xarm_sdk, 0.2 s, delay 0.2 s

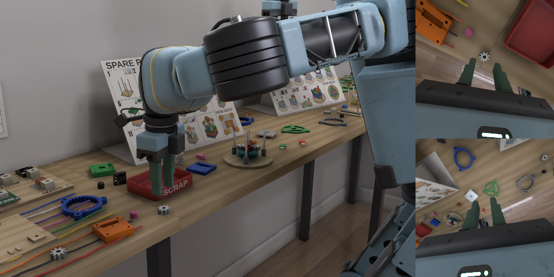R 401 -364 298, 1 0 -100, -57 -82 -1, 23. L 428 368 62, 1 0 -100, -2 -100 0, 36. Base. Camera -1 1096 429, 39 -87 -30, -91 -41 0
right.set_servo_cartesian([401.2, -363.9, 298.1, -179.7, -0.2, -34.4])
right.set_gripper_position(177)
left.set_servo_cartesian([428.0, 368.1, 62.4, 179.9, -0.5, -1.2])
left.set_gripper_position(279)
base.move(0.0, 0.0, 0.0)

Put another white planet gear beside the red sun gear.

right.set_servo_cartesian([401.3, -363.9, 298.0, -179.7, -0.2, -34.4])
left.set_servo_cartesian([427.4, 368.8, 18.4, 180.0, -0.4, -1.1])
base.move(0.1, -0.2, 0.0)
